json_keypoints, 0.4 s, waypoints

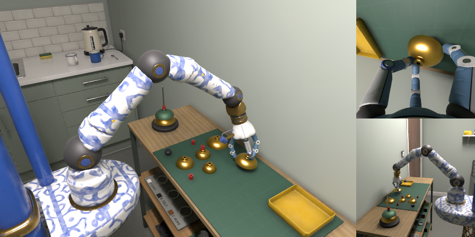R 617 -196 67, 13 -36 -92, 64 74 -20, 43, tips 0 -11 145, 58 34 146, -8 5 145. Base. Camera -52 -680 706, 49 71 -51, 81 -58 -3
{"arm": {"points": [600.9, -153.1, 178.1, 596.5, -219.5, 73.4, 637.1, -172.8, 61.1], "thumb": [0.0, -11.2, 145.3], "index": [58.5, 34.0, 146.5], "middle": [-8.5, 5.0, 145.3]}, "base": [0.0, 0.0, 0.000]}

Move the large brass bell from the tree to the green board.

{"arm": {"points": [600.9, -155.6, 161.9, 601.5, -217.1, 56.0, 633.1, -180.8, 46.5], "thumb": [0.0, -8.2, 144.3], "index": [46.5, 26.0, 148.5], "middle": [-0.5, 5.0, 142.3]}, "base": [0.5, 0.4, 0.000]}
